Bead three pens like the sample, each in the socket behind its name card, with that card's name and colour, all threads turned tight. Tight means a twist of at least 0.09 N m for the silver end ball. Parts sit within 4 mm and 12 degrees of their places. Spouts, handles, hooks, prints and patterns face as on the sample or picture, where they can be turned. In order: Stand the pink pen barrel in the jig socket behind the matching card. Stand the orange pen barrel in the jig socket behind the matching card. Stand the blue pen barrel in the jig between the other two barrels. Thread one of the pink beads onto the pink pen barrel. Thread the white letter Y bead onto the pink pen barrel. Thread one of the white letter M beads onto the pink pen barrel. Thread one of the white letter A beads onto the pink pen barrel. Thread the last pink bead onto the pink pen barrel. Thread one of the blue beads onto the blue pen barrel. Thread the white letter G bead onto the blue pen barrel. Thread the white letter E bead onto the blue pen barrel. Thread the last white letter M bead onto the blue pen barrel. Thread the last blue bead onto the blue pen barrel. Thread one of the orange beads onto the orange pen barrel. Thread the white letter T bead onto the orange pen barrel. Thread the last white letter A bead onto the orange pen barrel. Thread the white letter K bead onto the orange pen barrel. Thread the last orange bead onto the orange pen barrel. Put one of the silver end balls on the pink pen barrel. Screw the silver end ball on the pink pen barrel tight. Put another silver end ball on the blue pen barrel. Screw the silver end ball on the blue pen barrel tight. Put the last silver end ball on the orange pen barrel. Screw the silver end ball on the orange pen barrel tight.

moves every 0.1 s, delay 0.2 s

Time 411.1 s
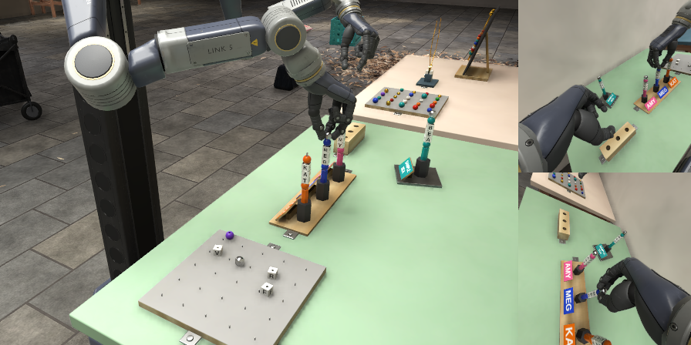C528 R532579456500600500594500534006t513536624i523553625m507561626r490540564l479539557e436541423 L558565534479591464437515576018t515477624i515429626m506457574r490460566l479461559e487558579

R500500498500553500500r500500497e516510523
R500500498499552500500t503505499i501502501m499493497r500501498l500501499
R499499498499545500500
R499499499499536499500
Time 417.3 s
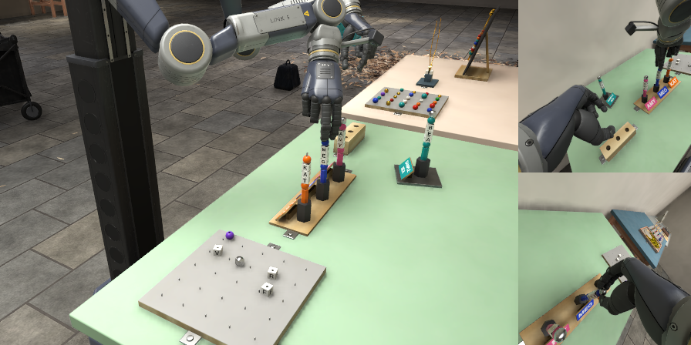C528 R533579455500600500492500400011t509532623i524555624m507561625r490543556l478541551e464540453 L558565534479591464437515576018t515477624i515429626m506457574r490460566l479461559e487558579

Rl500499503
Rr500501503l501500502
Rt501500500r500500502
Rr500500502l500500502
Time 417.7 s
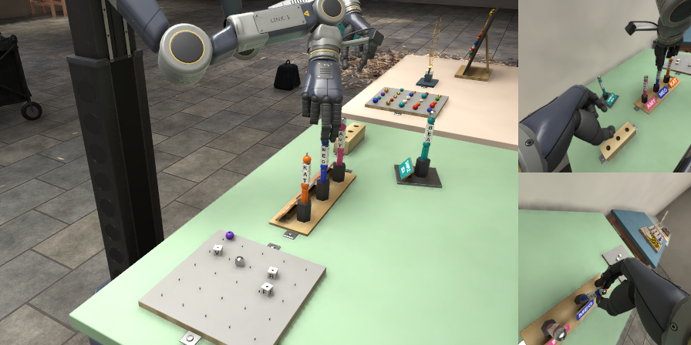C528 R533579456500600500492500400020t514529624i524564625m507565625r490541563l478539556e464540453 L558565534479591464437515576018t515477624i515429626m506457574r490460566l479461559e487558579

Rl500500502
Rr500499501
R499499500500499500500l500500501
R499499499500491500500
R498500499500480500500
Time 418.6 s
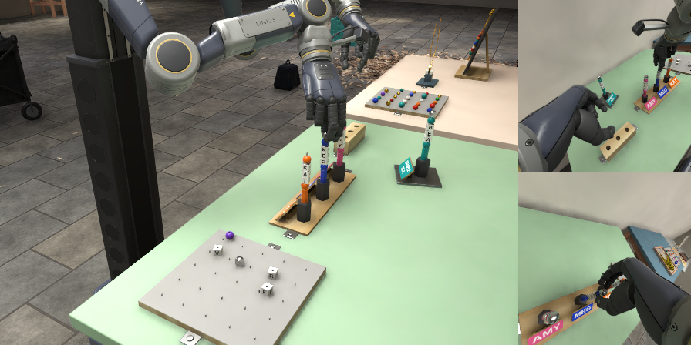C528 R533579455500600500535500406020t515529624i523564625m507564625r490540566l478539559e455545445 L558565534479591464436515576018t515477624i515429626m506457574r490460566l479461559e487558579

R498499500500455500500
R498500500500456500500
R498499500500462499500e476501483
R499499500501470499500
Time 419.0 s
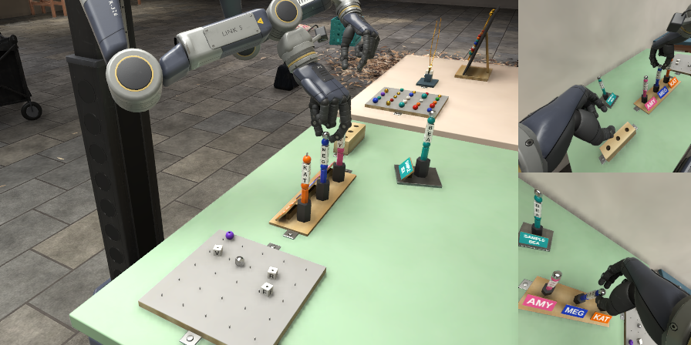C528 R532579455499600500581500441020t515529624i523564625m507564625r490540566l478539559e444548438 L558564534479591464437515576018t515477624i515429626m506457574r490460566l479461559e487558579

R499499499500482500500
R499500499500493500500
hold
hold
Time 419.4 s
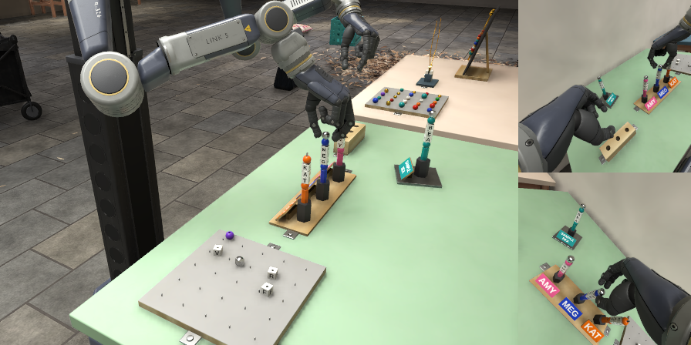C528 R532579455500600499597500475020t515529624i523564625m507564625r490540566l478539559e437548433 L558565533479591464437515576018t515477624i515429626m506457574r490460566l479461559e487558579

R497499500500501500500t500502500i500498500m500497500
R495499500t500504500i500495500m500495500
R496499500500501500500m500495500
R498500500500502500500t500504500i500495500m500494500
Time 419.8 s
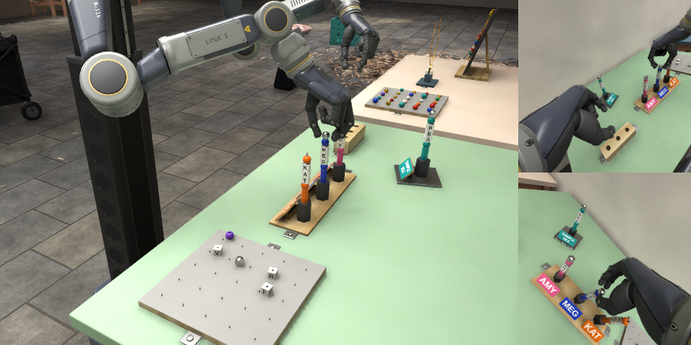C528 R532579455500600500597500475018t515530624i523563625m507563626r490540566l478539559e436548433 L558565534479591464437515576018t515477624i515429626m506457574r490460566l479461559e487558580

Rt500504500i500495500m500494500
R499500500500501500500i500495500m500494500
R499499500500501500500t500501500i500499500m500498499
R498500500500502500500t501509497i499496498m499495497r500500499l501500499
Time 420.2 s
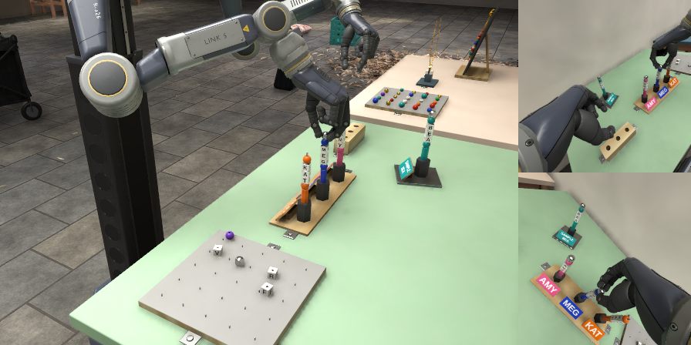C528 R532579455500600500596500473008t515534624i524557626m507557626r490540566l478539559e436549433 L558565534479591464437515576018t515477624i515429626m506457574r490460566l479461559e487558579

R498500500t502518493i498493496m499492495r500500497l501500497
R499499500500501500500t503522491i498490495m499489494
R499499500500501500500i498490496r500500497l501500497
R499499500500503500500i498489496r500500497
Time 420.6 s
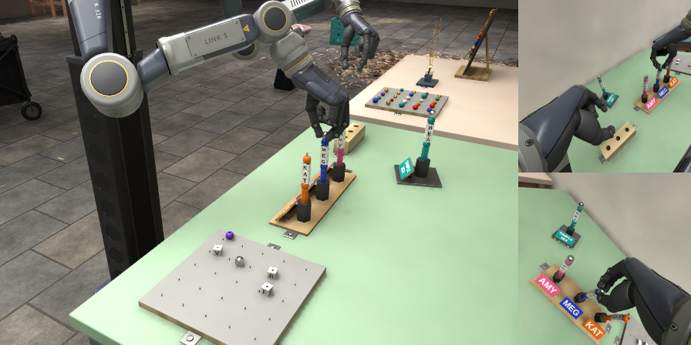C528 R532579456500600500596500471005t515536624i523556625m506556625r490540564l479539557e436549433 L558565534479591464437515576018t515477624i515429626m506457574r490460566l479461559e487558579

R499499501500509500500r500500497l500501498
R498499500500515500500m499489495r500500497l500500498
R498499500500518500500
R499499500500519500500m499488494r500501497l500501498
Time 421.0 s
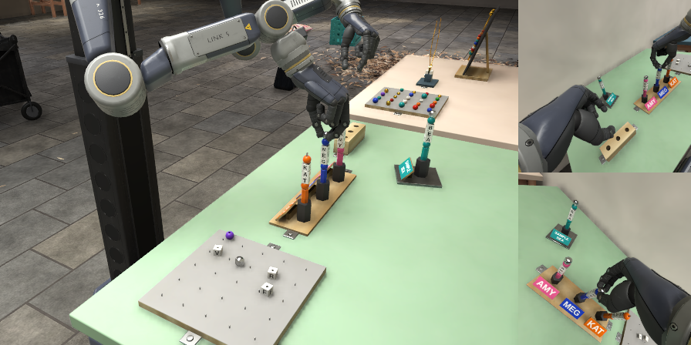C528 R532579456500600500592500462004t515536623i524556625m507556625r490540560l479540554e437549434 L558565533479591464437515576018t515477624i515429626m506457574r490460566l479461559e487558579

R499499500500519500500
R498499500500519500500
R498499500500519500500r499501499l500501499
R498499500500518500500e515494505
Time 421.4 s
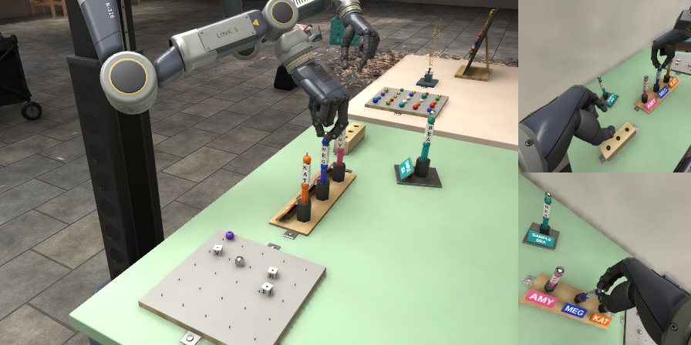C528 R532579456500600500578500438005t512537623i524555625m507557626r491541557l479541552e442549438 L558565534479591464436515576018t515477624i515429626m506457574r490460566l479461559e487558579

R498499500500518500500t509519493m498486493r500501499
R498499500500519500500
R498499500500519500500
R499499500500518500500t511520493r499502499
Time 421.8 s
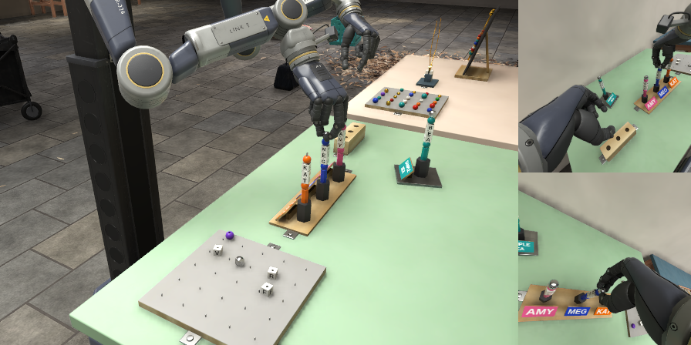C528 R532579456500600500558500419004t510537623i524555625m506556625r490542556l478542551e447547441 L558565534479591464437515576018t515477624i515429626m506457574r490460566l479461559e487558579

R499499500500518500500
R498499500500519500500
R498499500500519500500
R498499500500517500500
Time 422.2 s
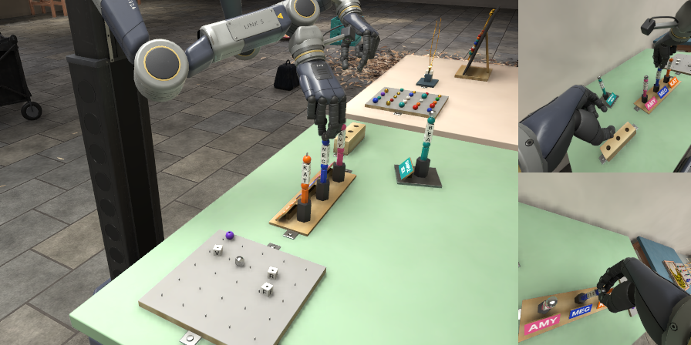C528 R532579456500600500534500406003t511537623i524554625m506556626r490543556l478542551e454546445 L558565534479591464436515576018t515477624i515429626m506457574r490460566l479461559e487558579

R498499500500511500500t512520492m499486493
hold
R497499499
Rt514519493
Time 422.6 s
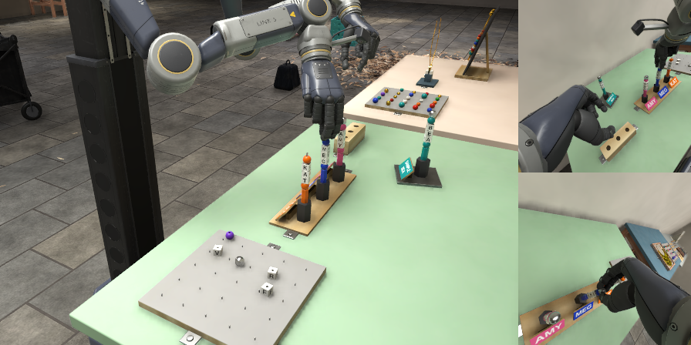C528 R533579456501600500514500401003t510538623i524553624m505557626r490543556l478542551e459544449 L559565534479591464436515576018t515477624i515429626m506457574r490460566l479461559e487558579

Rt511514495i498494498m501490495
Rt504505499i499498499m501497499
Rt499499500i499500500m500502500
Rt500498500i500501500m499502500
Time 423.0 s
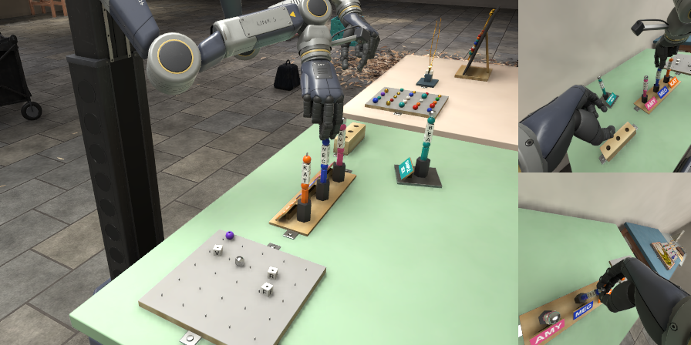C528 R532579456501600500514500401003t510538623i524555625m505557626r490543556l478542551e459544450 L558565534479591464437515576018t515477624i515429626m506457574r490460566l479461559e487558579

Rt501496500i500503500m499503500
Rt501496500i500505500m499503500
Rt503494501i501509500m501505499r500498504l501498502
Rt504496501i500510501m502504499r500499503l501497503
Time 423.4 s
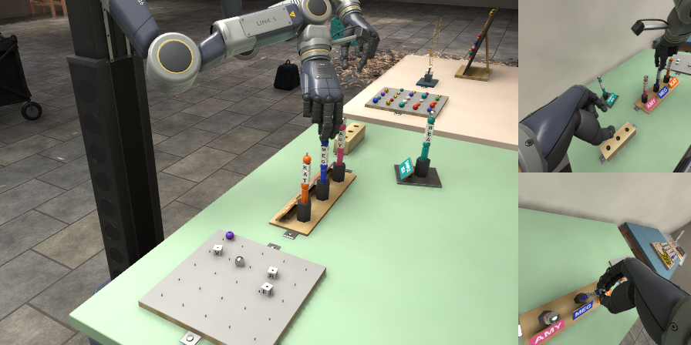C528 R532579456500600500514500401009t510535623i524556624m504561626r490543556l478542551e459544450 L558565534479591464437515576018t515477624i515429626m506457574r490460566l479461559e487558579

Rt504497501r500498507l500498505
R499500500500500500500i499502501r500500504
Ri499499500r500500502
R499499500t501499500r500500502l501500502
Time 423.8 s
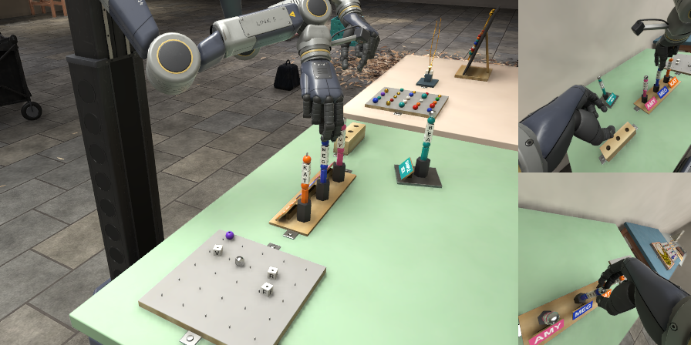C528 R532579456500600500514500401021t514530624i524566625m506565625r490541561l478539555e459544449 L558565534479591464437515576018t515477624i515429626m506457574r490460566l479461559e487558579

hold
Rr500500502l501500502
Rr500500502l500500502
R499499500500498500500
R499499499500489500500r500499501
R498500499500478500500r500499501e485506485
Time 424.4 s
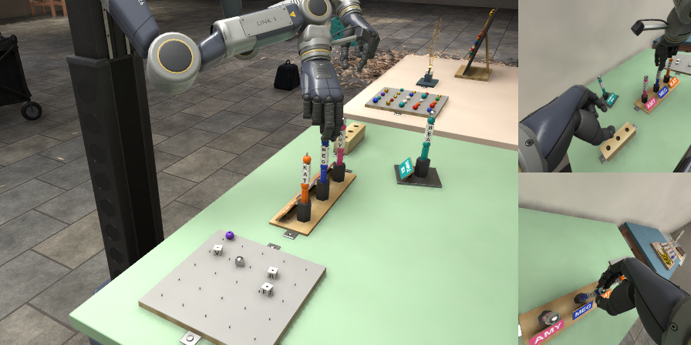C528 R532579456500600500514500401021t515529624i523565625m506565625r490541565l479539559e459543450 L558565534479591464437515576018t515477624i515429626m506457574r490460566l479461559e487558579

R498500499500467500500
R498500499500459500500
R498500500500456500500e467509479
R498499500500456500500
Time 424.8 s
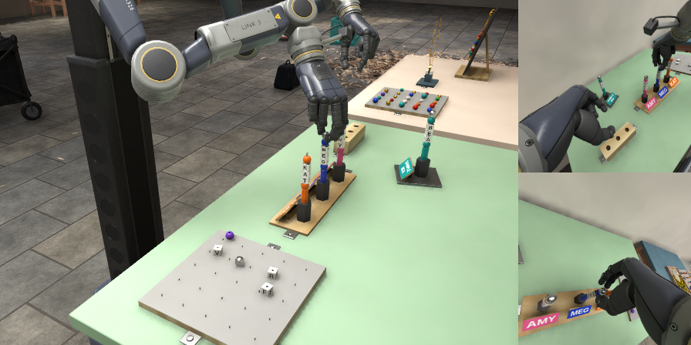C528 R532579456500600500550500414021t515529624i523565625m506565625r490540566l478539560e453546444 L558565534479591464436515576018t515477624i515429626m506457574r490460566l479461559e487558579

R499499499500456500500
R499500499501457500500e476498481
R499499499500463500500
R499499499500472499500
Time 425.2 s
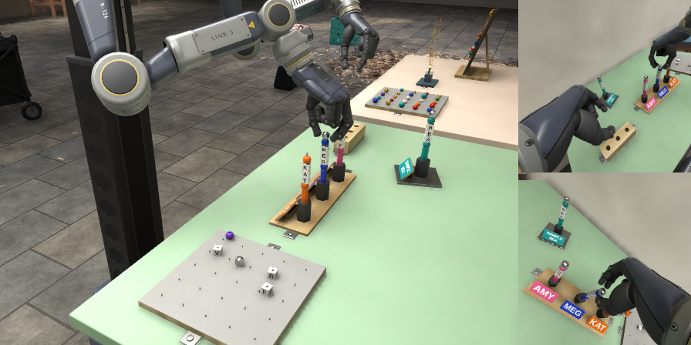C528 R532579456499600500593500463021t515529624i523565625m506565625r490540566l478539560e439549436 L558564534479591464437515576018t515477624i515429626m506457574r490460566l479461559e487558579

R499500499500484499500
hold
R499499500
hold
